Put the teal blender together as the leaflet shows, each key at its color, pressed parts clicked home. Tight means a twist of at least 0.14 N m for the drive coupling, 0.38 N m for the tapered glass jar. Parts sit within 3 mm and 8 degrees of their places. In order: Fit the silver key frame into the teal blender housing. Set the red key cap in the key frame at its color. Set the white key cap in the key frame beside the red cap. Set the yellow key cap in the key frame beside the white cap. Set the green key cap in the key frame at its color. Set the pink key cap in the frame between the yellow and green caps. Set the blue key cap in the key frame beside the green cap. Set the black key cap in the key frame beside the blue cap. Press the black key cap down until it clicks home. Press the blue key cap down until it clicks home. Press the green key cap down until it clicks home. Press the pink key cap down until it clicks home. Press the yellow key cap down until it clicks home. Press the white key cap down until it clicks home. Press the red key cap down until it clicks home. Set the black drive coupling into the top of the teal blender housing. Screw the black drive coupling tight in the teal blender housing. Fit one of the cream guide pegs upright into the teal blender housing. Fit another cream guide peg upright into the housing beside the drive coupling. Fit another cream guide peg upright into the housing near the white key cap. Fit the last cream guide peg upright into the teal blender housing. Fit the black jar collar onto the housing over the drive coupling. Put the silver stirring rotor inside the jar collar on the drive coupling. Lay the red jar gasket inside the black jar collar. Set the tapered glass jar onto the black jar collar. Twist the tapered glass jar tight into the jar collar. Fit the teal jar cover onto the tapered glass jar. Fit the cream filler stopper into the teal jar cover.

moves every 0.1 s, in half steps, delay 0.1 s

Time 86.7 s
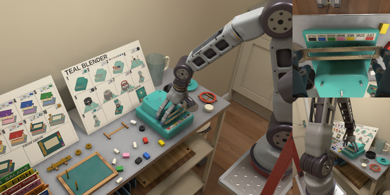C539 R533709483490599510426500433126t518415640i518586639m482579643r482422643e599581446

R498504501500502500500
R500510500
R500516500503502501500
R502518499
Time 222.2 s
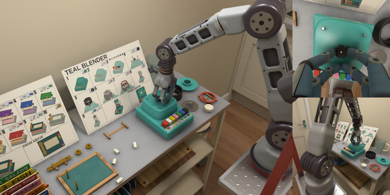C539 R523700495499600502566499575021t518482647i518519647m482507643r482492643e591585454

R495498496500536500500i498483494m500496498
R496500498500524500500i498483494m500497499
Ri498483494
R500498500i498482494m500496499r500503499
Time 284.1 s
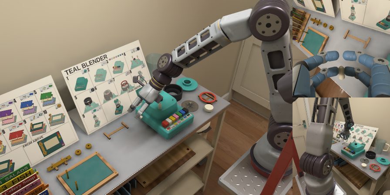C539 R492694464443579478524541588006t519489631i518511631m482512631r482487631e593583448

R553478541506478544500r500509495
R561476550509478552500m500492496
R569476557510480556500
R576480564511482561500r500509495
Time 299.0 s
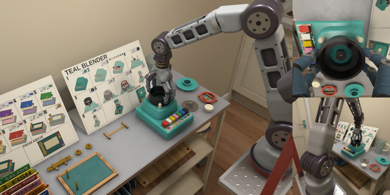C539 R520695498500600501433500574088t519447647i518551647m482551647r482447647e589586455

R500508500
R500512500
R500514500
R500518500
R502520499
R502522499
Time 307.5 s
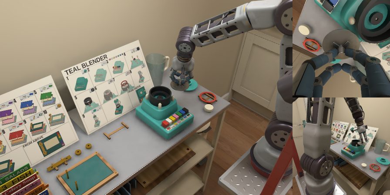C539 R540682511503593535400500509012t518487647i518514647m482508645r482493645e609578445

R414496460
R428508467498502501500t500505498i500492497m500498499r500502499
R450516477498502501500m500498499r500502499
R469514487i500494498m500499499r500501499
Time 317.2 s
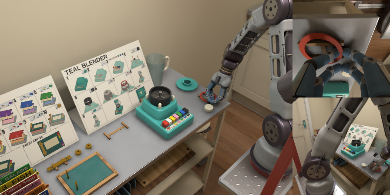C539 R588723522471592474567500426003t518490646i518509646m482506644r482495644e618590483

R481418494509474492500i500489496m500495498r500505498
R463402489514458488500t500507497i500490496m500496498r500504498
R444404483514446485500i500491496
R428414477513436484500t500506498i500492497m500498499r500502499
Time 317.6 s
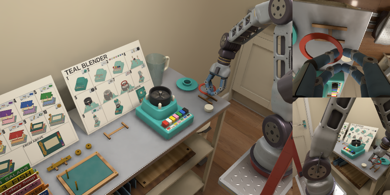C539 R584707521480595476579501439003t518490646i518510647m482507644r482494644e617583470

R416426473511430480500t500505498
R409436471505428479500
R405444469502428479500t500505498i500493497m500499500r500501500
R402454468497428478500
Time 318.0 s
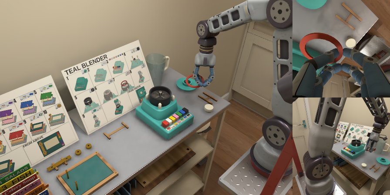C539 R568690515506598480598491485004t518490647i518510647m482507644r482494644e610581460

R398462466491428477500t500504498i500494498
R396470465488434476500m500499500r500501500
R394476464487442478500i500495498
R404490467486452483500
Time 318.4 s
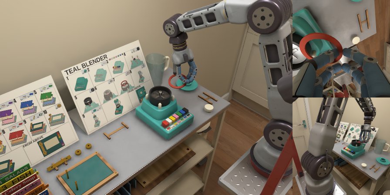C539 R544680507534593487587474542004t518490646i518510647m482508645r482493645e589588461

R420504473488464486500i500494498
R444512483490476490500
R466518490494488495500
R485514496496494498500
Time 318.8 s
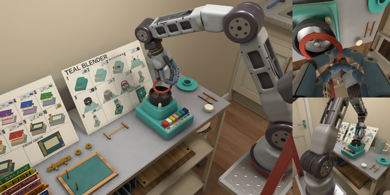C539 R530681502546588490572470562004t518490646i518510647m482508645r482493645e578595462

R496508498
hold
R500500500
hold
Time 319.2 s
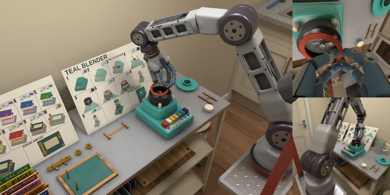C539 R528682501547588490570470565004t518490646i518510647m482508645r482493645e575596463

hold
R500504500500496500500
R500506500499492498500
R502508499499490498500
R502506499499490498500
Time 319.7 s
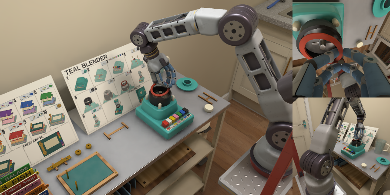C539 R528684501548587491567470568004t518490646i518510647m482508645r482493645e575596462

R502504499499492498500
R500504500
hold
hold
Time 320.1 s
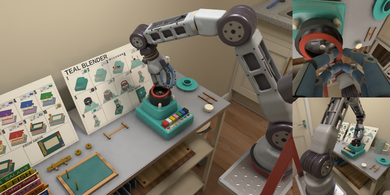C539 R528684501549587493564470571004t518490646i518510647m482508645r482493645e574597462

hold
R500500500500498500500
R498504501
R500510500502498499500
R500514500
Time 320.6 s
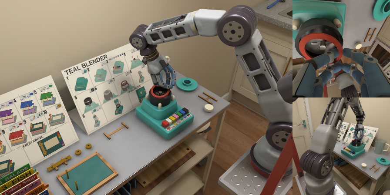C539 R528685501549587494563469571004t518490646i518510647m482508645r482493645e574597462

R499514498
R500514500
R500510500
R500508500
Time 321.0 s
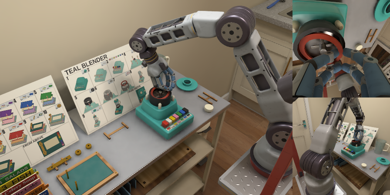C539 R528688501549587494563469571004t518490646i518510647m482508645r482493645e573598462

R500506500
R500504500
hold
R500502500
hold
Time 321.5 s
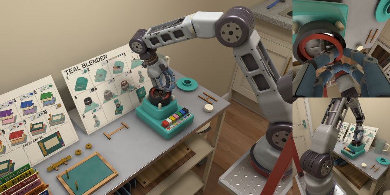C539 R528689501549587494563469571004t518490646i518510647m482508645r482493645e573598462

hold
Rt500502499i500496498m500500499r500500499
Rt500501500i500498500m500500499r500500499
Rt500499500i500501500m500501500r500499500
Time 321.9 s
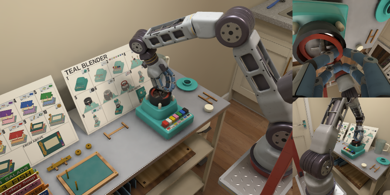C539 R528689501549587494563469571004t518490646i518510647m482508645r482493645e573598462

hold
Ri500501500m500501501r500499501
Rt500499500i500501500m500502501r500498501
Rt500497500i500503500m500503500r500496500
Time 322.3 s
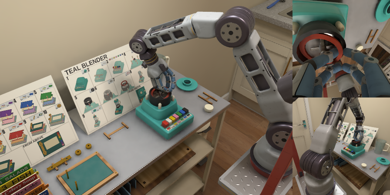C539 R528689501549587494563469571007t518488647i518511647m482509645r482492645e573598462

Rr500497500
Ri500503500m500503501r500496501
Rm500503501r500496501
Rm500503501
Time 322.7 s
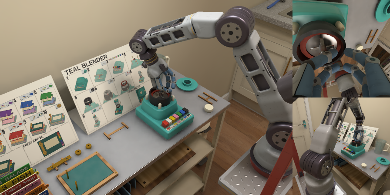C539 R528689501549587494563469571013t518485647i518514647m482512645r482489646e573598462

R501498502
R502494503i500500499r500499500
R502486503
R501478502
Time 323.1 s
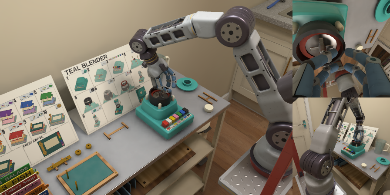C539 R529688502549587494563469571013t518485647i518515647m482514646r482486646e573597462

R500468500
R500464500
R500470500
R502482499
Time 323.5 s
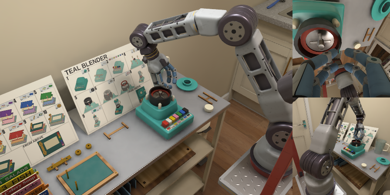C539 R529681502549587494563469571013t518485647i518515646m482514646r482485646e575596461

R500492500
hold
hold
hold
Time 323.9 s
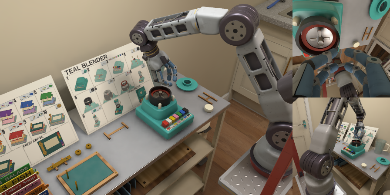C539 R529680502549587494563469571013t518485647i518515646m482514646r482485646e575596461

R500492500t500496500i500504500m500504500r500496500
R499484503t500493500i500507500m500508500r500493500
R498478511497496502500t500490500i500510500m500510500r500490500
R497478524493490505500t500490500i500511500m500511500r500489500
R495484535493484507500t500489500i500511500m500511500r500488500
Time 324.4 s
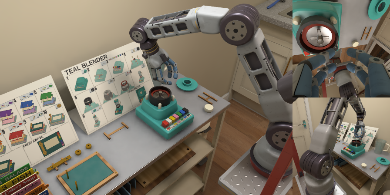C539 R528676503548587494562471573030t518476647i518523646m482523646r482478646e576595462

R492494542491478508500t500489500i500511500m500512500r500488500
R492500545489474508500t500489500i500512500m500512500r500488500
R492504545487474509500t500489500i500512500m500512500r500489500
R494504543488472511500t500489500i500512500m500512500r500489500
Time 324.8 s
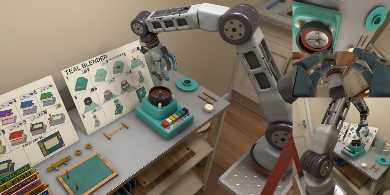C539 R527675512544590494550481584058t518462647i518537646m482537646r482463646e576597466

R494502543489470512500t500489500i500511500m500512500r500488500
R492502542489468512500t500490500i500511500m500511500r500488500
R494504541489468512500t500490500i500511500m500511500r500488500
R493504539489466512500t500489500i500512500m500511500r500489500
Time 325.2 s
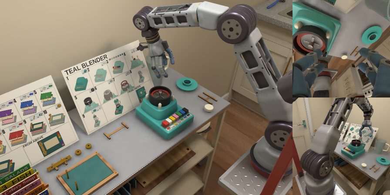C539 R525676522537593496531492595086t518449647i518550647m482551647r482449647e576599470

R494504541489464512500t500489500i500512500m500511500r500489500
R494504541489464512500t500488500i500511500m500511500r500489500
R494504541489464512500i500508500m500508500
R493506539492464513500t500497500
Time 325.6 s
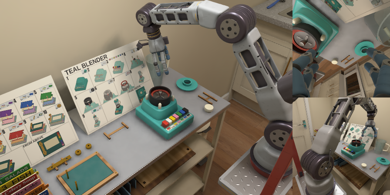C539 R524677529530595496508501600112t518436647i518564647m482563647r482437647e577600473

R495504538492464513500i500501500
R496504539492464513500
R494506541494464512500
R493504539495464511500
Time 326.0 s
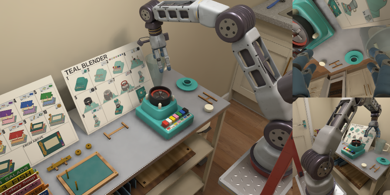C539 R522678538522597497481508598119t518432647i518568647m482568647r482433647e577602477

R493506539495462511500
R494506541496464512500
R495506542496466512500
R494506541498466511500
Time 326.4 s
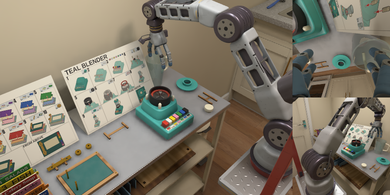C539 R520679547513599498452508587119t518432647i518568647m482568647r482433647e578605483

R494508541498466511500
R492506542500468510500
R492510542500470510500
R492512542498472508500
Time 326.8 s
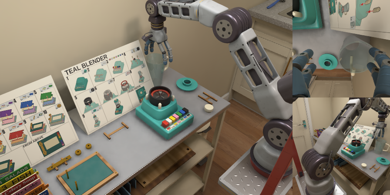C539 R518681556506600499431505572119t518432647i518568647m482568647r482433647e578609488

R494510541500474507500
R494512533502480506500
R497510527501486504500
R496510519499490503500
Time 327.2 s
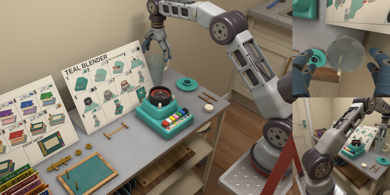C539 R517683564502600500420501560119t518432647i518568647m482568647r482433647e577613492

R498506511
R499502503501498502500
hold
hold
